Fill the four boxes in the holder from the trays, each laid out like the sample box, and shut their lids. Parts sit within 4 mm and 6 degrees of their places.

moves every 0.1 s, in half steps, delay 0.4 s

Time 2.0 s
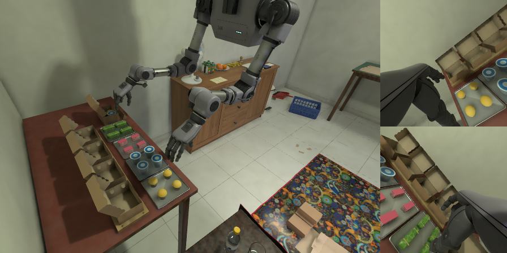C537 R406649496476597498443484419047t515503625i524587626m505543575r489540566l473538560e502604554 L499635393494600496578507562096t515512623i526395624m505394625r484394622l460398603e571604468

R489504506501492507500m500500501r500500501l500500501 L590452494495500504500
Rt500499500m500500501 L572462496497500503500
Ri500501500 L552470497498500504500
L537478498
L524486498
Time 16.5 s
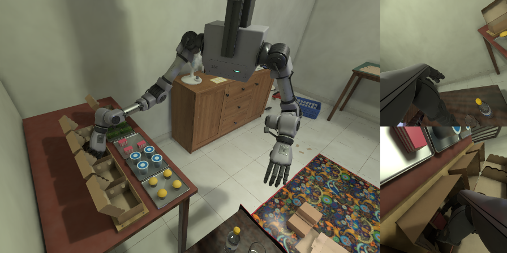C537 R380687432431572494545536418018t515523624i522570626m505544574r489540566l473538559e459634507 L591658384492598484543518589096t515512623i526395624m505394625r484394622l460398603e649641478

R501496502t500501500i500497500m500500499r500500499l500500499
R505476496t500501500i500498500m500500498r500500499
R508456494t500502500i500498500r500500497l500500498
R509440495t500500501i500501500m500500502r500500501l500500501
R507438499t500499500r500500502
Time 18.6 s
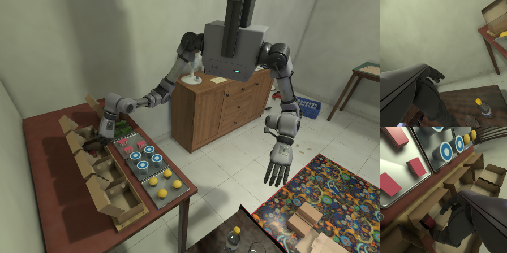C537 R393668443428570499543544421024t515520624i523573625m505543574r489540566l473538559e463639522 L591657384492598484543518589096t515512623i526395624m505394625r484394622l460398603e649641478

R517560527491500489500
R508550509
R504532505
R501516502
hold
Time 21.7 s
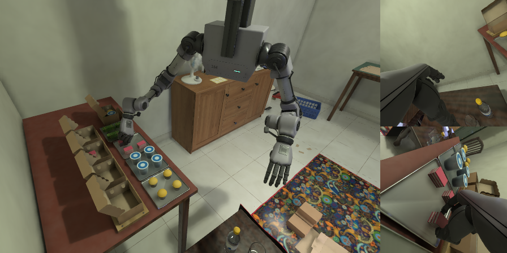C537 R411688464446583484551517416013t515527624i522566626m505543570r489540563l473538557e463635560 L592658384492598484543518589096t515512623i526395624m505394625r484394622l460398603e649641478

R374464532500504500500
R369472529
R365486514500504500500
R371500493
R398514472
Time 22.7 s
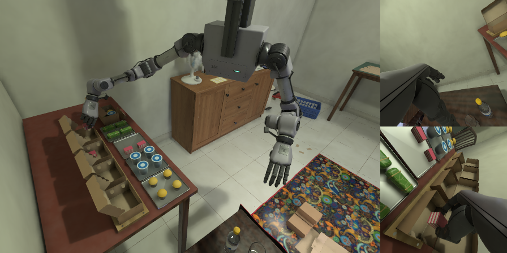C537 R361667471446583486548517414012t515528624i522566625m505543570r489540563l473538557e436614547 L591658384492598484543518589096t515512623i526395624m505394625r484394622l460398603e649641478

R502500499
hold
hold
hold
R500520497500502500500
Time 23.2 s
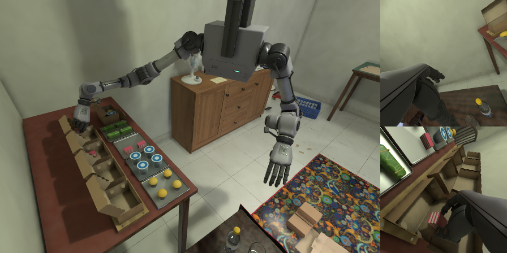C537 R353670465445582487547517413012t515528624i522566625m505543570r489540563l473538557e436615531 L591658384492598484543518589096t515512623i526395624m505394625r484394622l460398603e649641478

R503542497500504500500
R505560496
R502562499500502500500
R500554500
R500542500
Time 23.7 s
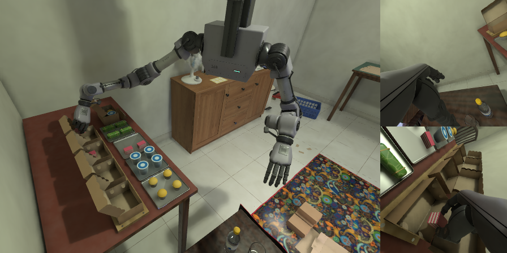C537 R354673465445582487546517413012t515528624i522566625m505543570r489540563l473538557e436616530 L591658384492598484543518589096t515512623i526395624m505394625r484394622l460398603e649641478

R500528500
R500516500i500499500
R500508500t500501500
Rt500499500i500501500
hold
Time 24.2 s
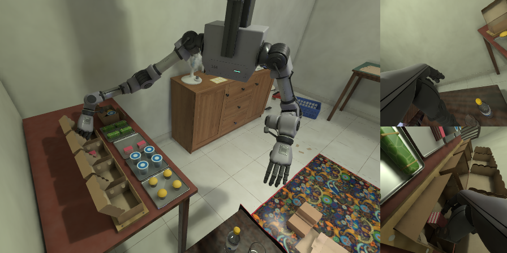C537 R354687465445582488545517412012t515528624i522566625m505543570r489540563l473538557e438617522 L591658384492598484543518589096t515512623i526395624m505394625r484394622l460398603e649641478

Rt500499500i500501500
Rt500499500i500501500
Rt500497500i500503500
hold
Ri500501500
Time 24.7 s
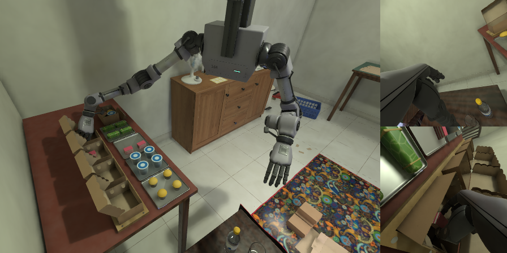C537 R354688465445582488545517412014t515526625i522567625m505543570r489540563l473538557e438617520 L591658384492598484543518589096t515512623i526395624m505394625r484394622l460398603e649641478

Rt500498500m500500502r500500501l500500501
R500500500501500502500m500500503r500500502l500500502
R502496499509496511500i500501500r500500502l500500502
R506494498518492522500m500500502r500500502l500500502
R507494497523492528500t501500500
R506494498525494531500t501503500i500499500
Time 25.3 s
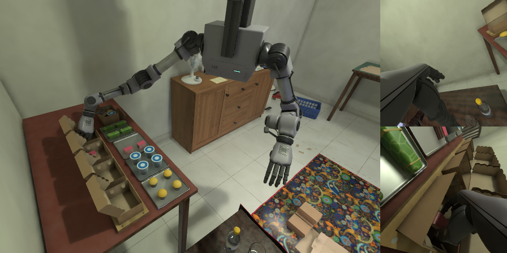C537 R354688465445582488545517412018t514523625i522569625m505543571r489540563l473538557e438617520 L591658384492598484543518589096t515512623i526395624m505394625r484394622l460398603e649641478

R500496500527496530500t501506500i500496500
R495500507525500528500t500505500
R495502507519502521500i500496500
R498502504513502513500t500503499m500500499r500500499l500500499
Rt500503499m500500498r500500498l500500498
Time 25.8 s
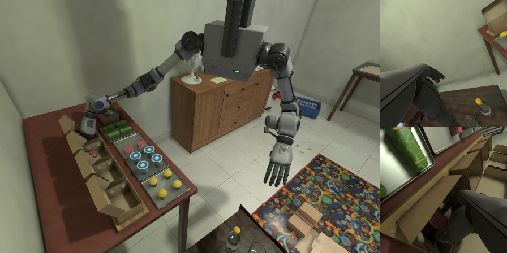C537 R355687465431572497544539419019t515523625i523570625m505543574r489540566l473538559e444624524 L591658384492598484543518589096t515512623i526395624m505394625r484394622l460398603e649641478

R499496498503500503500t500503499i500498499m500500497r500500498
R503476497t500499500i500499500m500500501r500500501l500500501
R508454494t500500501i500498500m500500501r500500501l500500501
R507440497t500500501i500499500m500501500r500500499l500500499
R507438499t500499500i500501500m500500501r500500501l500500501
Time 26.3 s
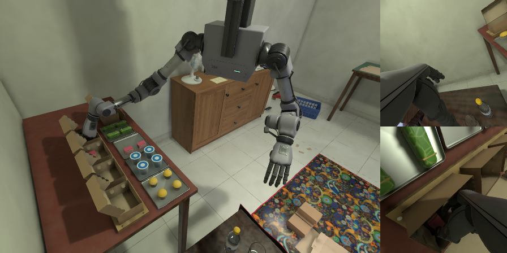C537 R353686467420560507536557426010t515530624i522565625m505543573r489540565l473538558e448628522 L591658384492598484543518589096t515512623i526395624m505394625r484394622l460398603e649641478

R504452502
R501472502
R502486499t500499500
hold
hold
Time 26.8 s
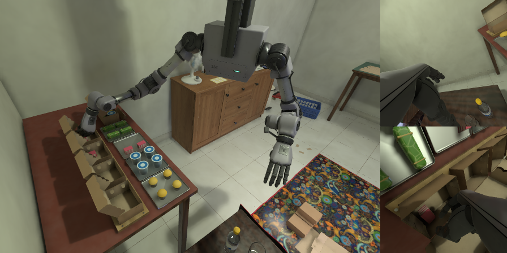C537 R355674466420559507536558427009t515530624i522564625m505544573r489540564l473538558e447628527 L591658384492598484543518589096t515512623i526395624m505394625r484394622l460398603e649641478

hold
R523488512496500495500t500495500i500504500
R551478525491498492500t500492500i501508500
R585480529486496489500t500492500i501508500
R613492519483496485500
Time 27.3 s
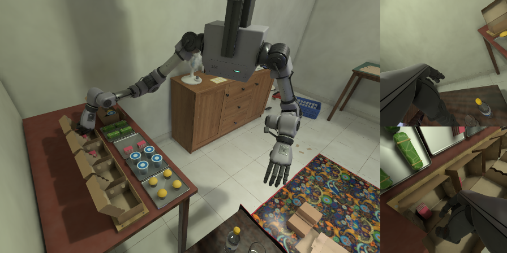C537 R355671466420559508536558427011t515528624i522565625m505543574r489540566l473538560e446627528 L591658384492598484543518589096t515512623i526395624m505394625r484394622l460398603e649641478

R627508501483496483500
R629518488482496481500
R625522484483498483500
R625524484483498483500
R625526484482496484500
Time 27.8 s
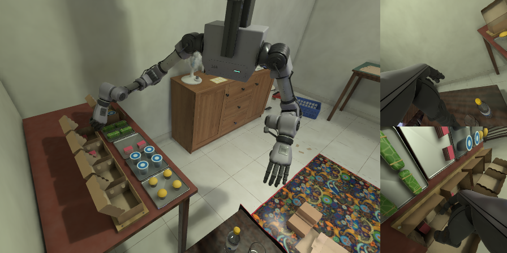C537 R375667470425566499542547422024t515520624i523574625m505543574r489540566l473538560e446624550 L591658385492598484543518589096t515512623i526395624m505394625r484394622l460398603e649641478

R627526485482496484500
R624526485485496484500
R618526484485496484500
R604526485486498486500
R582524490488498489500
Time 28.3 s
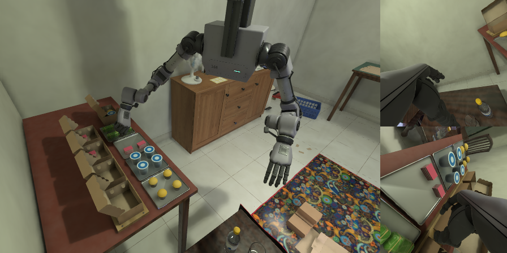C537 R409674465436575486550527418024t515520624i523574625m505543574r489540566l473538560e457629563 L591658384492598484543518589096t515512623i526395624m505394625r484394622l460398603e649641478

R553522493492498493500
R530520496
R512514498499500498500
hold
hold
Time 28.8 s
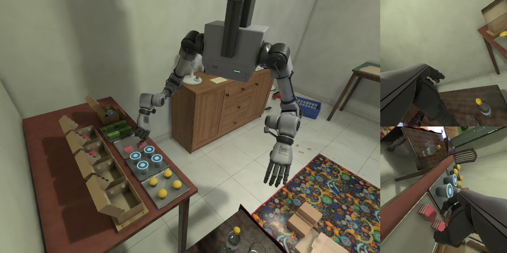C537 R437680461445580475554511416024t515520624i523574625m505543574r489540566l473538560e481641564 L591658384492598484543518589096t515512623i526395624m505394625r484394622l460398603e649641478

hold
hold
R500516500
R498532501t500502500
R498534501t500505500i500496500
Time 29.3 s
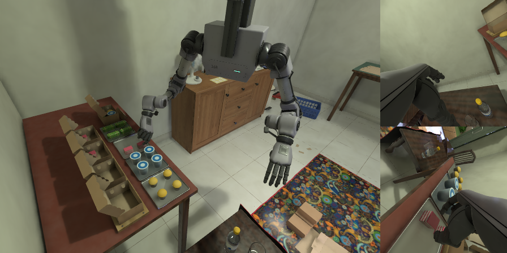C537 R439683461446580474554509416024t515520624i523574625m505543574r489540566l473538560e486643564 L591658384492598484543518589096t515512623i526395624m505394625r484394622l460398603e649641478

R500524500
R500514500t500504500i500496500
Rt500503500i500496500
Rt500503500
Rt500503500i500496500
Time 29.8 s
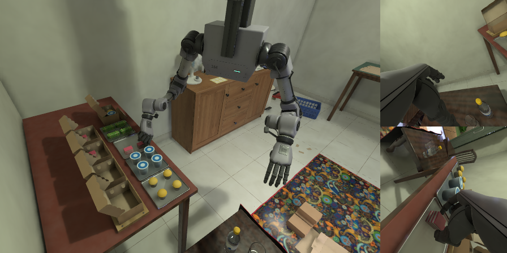C537 R439688461446580474554509416020t515523624i523572625m505543574r489540566l473538560e488644563 L591658384492598484543518589096t515512623i526395624m505394625r484394622l460398603e649641478

Rt500501500i500499500
Rt500501500i500498500m500500499r500500499l500500499
Rm500500498r500500498l500500498
Rt500503499i500497499m500500497r500500497
Rt500504499l500500498
hold
Rm500500499
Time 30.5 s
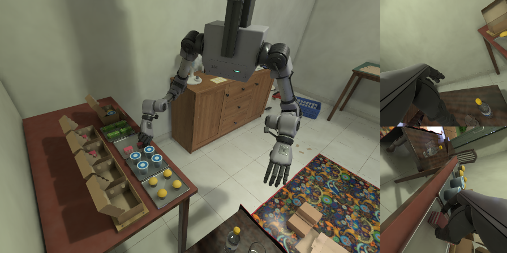C537 R439689461446580474554509416014t515526624i522567626m505543574r489540566l473538559e488644562 L591658384492598484543518589096t515512623i526395624m505394625r484394622l460398603e649641478

hold
Rt501502500
hold
hold
R500472500
R500444497
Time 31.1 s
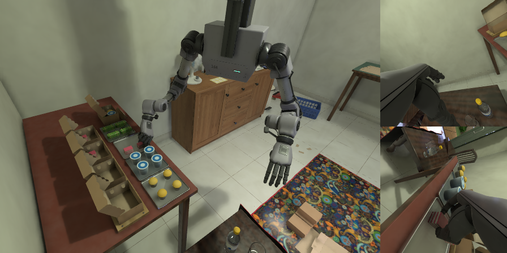C537 R439689461446580474554509416013t515527624i522567625m505543570r489540563l473538557e488644562 L591658384492598484543518589096t515512623i526395624m505394625r484394622l460398603e649641478

R492426481
R483424460500502500500
R471434426
R462452399500504500500
R457464380
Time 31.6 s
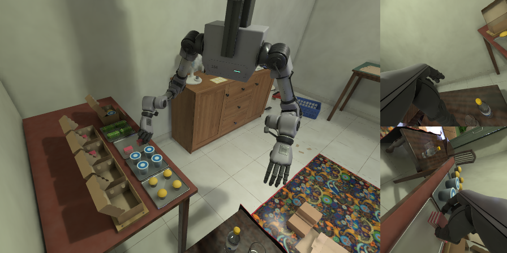C537 R439682460446580474554509416013t515527624i522566625m505543570r489540563l473538557e486643564 L591658384492598484543518589096t515512623i526395624m505394625r484394622l460398603e649641478

R456472379500504500500
R455478380500504500500
R450484381500504500500
R443494384
R435506393498504501500
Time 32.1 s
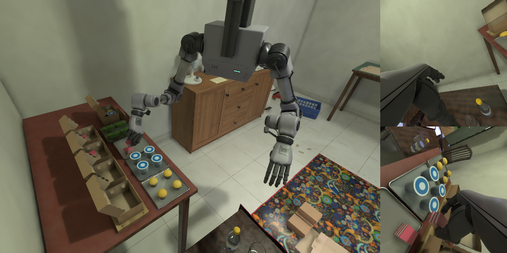C537 R430668437446580475552509415013t515527624i522566625m505543570r489540563l473538557e481648538 L591657384492598484543518589096t515512623i526395624m505394625r484394622l460398603e649641478

R436516418
R441522437
R456520461498502501500
R470514478
R487510493
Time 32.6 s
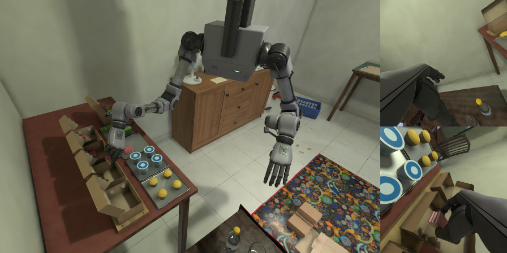C537 R414666407445581477549509413013t515527624i522566625m505543570r489540563l473538557e476641502 L591658384492598484543518589096t515512623i526395624m505394625r484394622l460398603e649641478

hold
hold
hold
hold
R498520501
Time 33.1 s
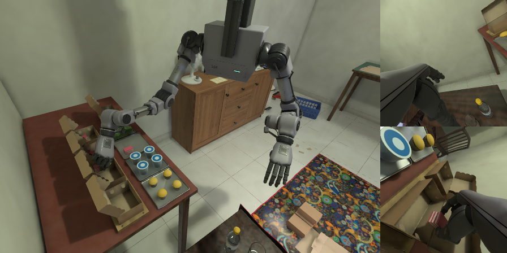C537 R406670399445580477548509413013t515527624i522566625m505543570r489540563l473538557e470633491 L591658384492598484543518589096t515512623i526395624m505394625r484394622l460398603e649641478

R498544501
R501562502
R503564500
R500554500
R500542500
R500528500
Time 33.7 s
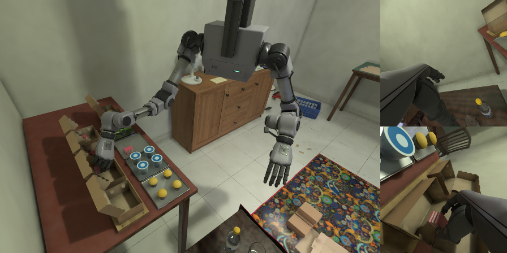C537 R406674400445580477548509413013t515527624i522566625m505543570r489540563l473538557e470633491 L591658384492598484543518589096t515512623i526395624m505394625r484394622l460398603e649641478

R500518500t499502500
R500508500t500501500i500499500
Rt500499500i500501500
hold
Rt500499500i500501500
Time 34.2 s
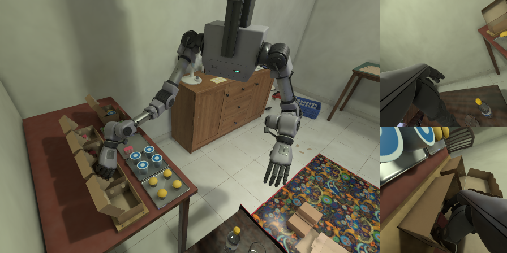C537 R406687400445580477548509413013t515527624i522566625m505543570r489540563l473538557e471633490 L591658384492598484543518589096t515512623i526395624m505394625r484394622l460398603e649641478

Rt500498500i500501500
Ri500502500
hold
R500498500504502502500t500498500m500500502r500500502l500500501
R502496496513500510500m500500503l500500502
R505494493525498518500m500500503r500500502l500500502
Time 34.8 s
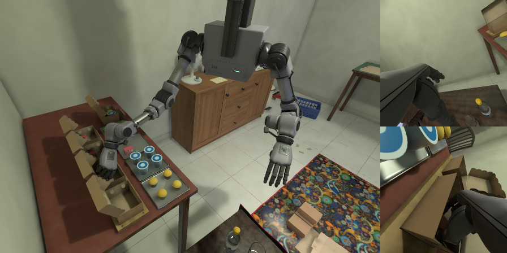C537 R406688400445580477548509413016t515525624i522568625m505543570r489540563l473538557e471632490 L591658384492598484543518589096t515512623i526395624m505394625r484394622l460398603e649641478

R507492492534498526500t500499500
R508492494537498530500t500502500m500500501r500500501l500500501
R503494500535500531500t500505500i499497500
R497500505531502529500
R493502508523502522500i500496500
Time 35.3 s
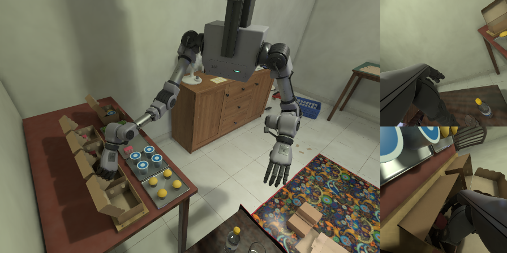C537 R406688399438577487547524415018t515523624i523570625m505543573r489540565l473538559e473631486 L591658384492598484543518589096t515512623i526395624m505394625r484394622l460398603e649641478

R495500504514502514500i500499500
Rt500502500i500499500m500500498r500500499l500500499
R500496500503500503500t500501500i500499500m500500501r500500501l500500501
R506478498t500502500i500498500m500500499r500500499l500500499
R511456494t500499500i500500501m500500501r500500501l500500501
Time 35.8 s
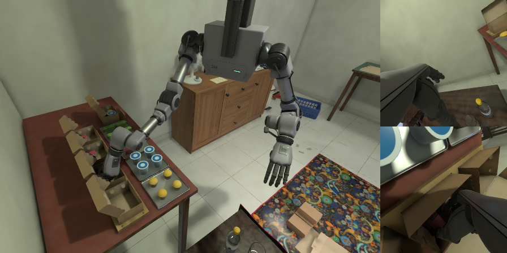C537 R405686401421561506538555426012t515528624i522566625m505543574r489540566l473538559e479626476 L591658384492598484543518589096t515512623i526395624m505394625r484394622l460398603e649641478

R509440495t500499500i500499500
R506438498
R503452500
R503468500l500500499
hold
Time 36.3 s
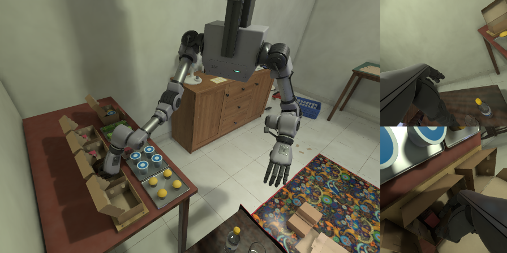C537 R406680400420559507536558427011t515529624i522565626m505543574r489540566l473538560e480626476 L591658384492598484543518589096t515512623i526395624m505394625r484394622l460398603e649641478

R500496500
hold
hold
R514490517493500495500t500498500i500502500
R529478539487502490500t500494500i500506500
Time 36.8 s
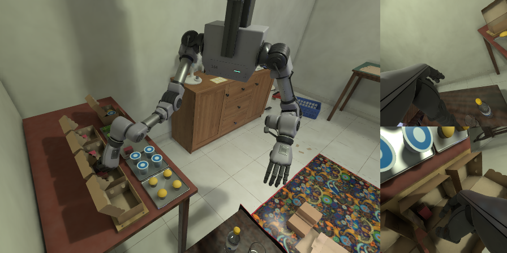C537 R407671400420560507536558427011t515528624i522564625m505543574r489540566l473538559e482627476 L591658384492598484543518589096t515512623i526395624m505394625r484394622l460398603e649641478

R539480574481502482500t500491500i501509500
R543484601475502479500t500493500
R538494624471502477500
R528508634470504475500
R521522632471502474500
R518534621474502477500
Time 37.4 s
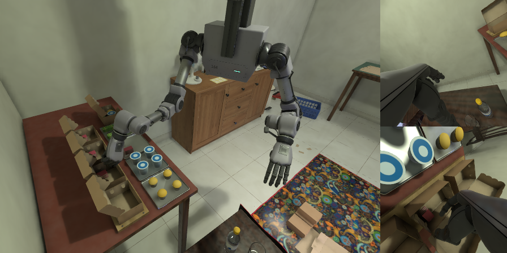C537 R413668407424565502539548422019t515523624i523570625m505543574r489540566l473538559e484636486 L591657384492598484543518589096t515512623i526395624m505394625r484394622l460398603e649641478

R517550594481502482500
R513562564486502486500
R507554531491500492500
R502538512
R500520503
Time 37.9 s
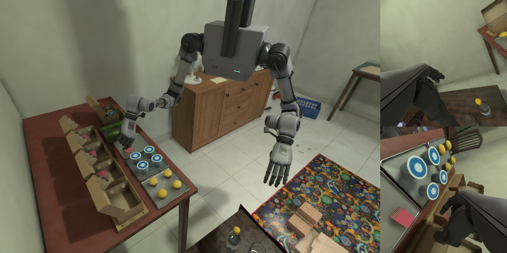C537 R421671439439578485544518412024t515519624i523574625m505543574r489540566l473538559e479648531 L591658384492598484543518589096t515512623i526395624m505394625r484394622l460398603e649641478

hold
hold
hold
R500518500
R500536500500502500500t500503500i500499500
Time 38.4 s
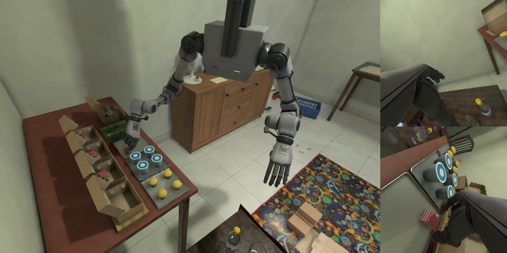C537 R423682448444580480545509411024t515519624i523574625m505543574r489540566l473538559e479646547 L591658384492598484543518589096t515512623i526395624m505394625r484394622l460398603e649641478

R502536499t500506500i499496500
R502526499t500506500
R500514500t500505500i499496500
Rt500504500i499496500
Rt500504500i499496500
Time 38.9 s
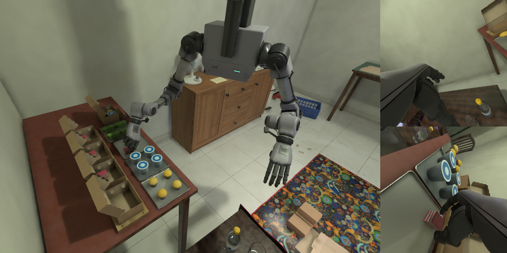C537 R423687448444580480544509411023t515521624i523573625m505543574r489540566l473538559e480646546 L591658384492598484543518589096t515512623i526395624m505394625r484394622l460398603e649641478

Rt500505500i500499500
Rt501503499i500498499m500500499r500500499
Rt501502499m500500498r500500498l500500499
Rm500500497r500500497l500500498
Ri500497500
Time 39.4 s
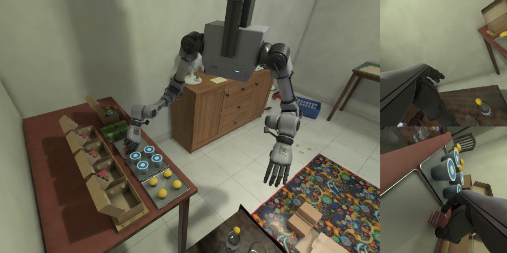C537 R423690448444580480544509411014t515527625i522568626m505543574r489540566l473538559e481647545 L591658384492598484543518589096t515512623i526395624m505394625r484394622l460398603e649641478

hold
hold
hold
hold
R500476497
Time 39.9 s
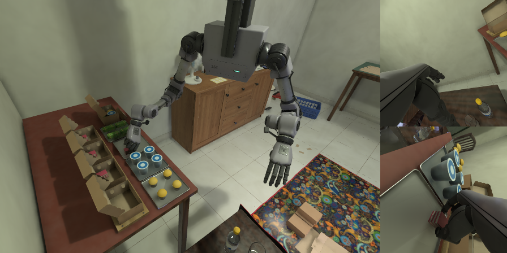C537 R423690448444580480544509411013t515528624i522567625m505543571r489540564l473538557e481647545 L591658384492598484543518589096t515512623i526395624m505394625r484394622l460398603e649641478

R503452487
R507438464
R512438439
R516444433
R513452443t500503500m500500499r500501499l500501499
R508466462
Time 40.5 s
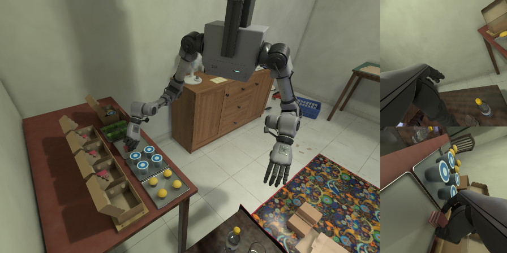C537 R423683446443580480544509411013t515528624i522567626m505543571r489540563l473538557e481647545 L591658385492598484543518589096t515512623i526395624m505394625r484394622l460398603e649641478

R504480476
R501490489
R502496496t500502499i500497499
hold
hold
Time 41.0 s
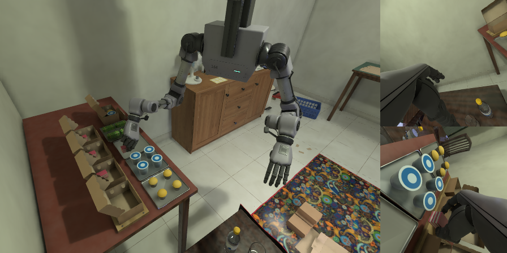C537 R426671433444580480544509411012t515528624i522567626m505543570r489541563l473538556e483649528 L591658384492598484543518589096t515512623i526395624m505394625r484394622l460398603e649641478

B500501500
B504508500
B511522501
B518536501
B521544501
B522545502
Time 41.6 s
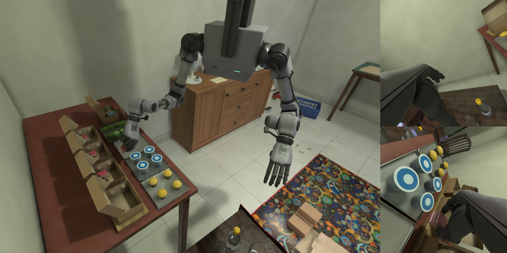C537 R427670432444580480544509411012t515528624i522566625m505543570r489541562l473538556e484649526 L591658384492598484543518589096t515512623i526395624m505394625r484394622l460398603e649641478

B520540502
B514528501
B506513500
R493500508
hold
